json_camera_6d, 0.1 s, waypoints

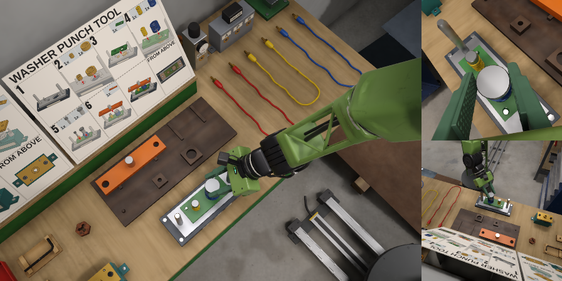R -3 119 1022, -69 39 60, -20 -91 36, 39. Camera 1118, 0 -37 -93
{"arm": {"position": [-0.003, 0.119, 1.022], "rotation": [-0.692, -0.129, -0.710, -0.200, -0.911, 0.360], "gripper": 0.039}}

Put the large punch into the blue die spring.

{"arm": {"position": [-0.002, 0.122, 1.029], "rotation": [-0.692, -0.129, -0.711, -0.199, -0.911, 0.360], "gripper": 0.029}}
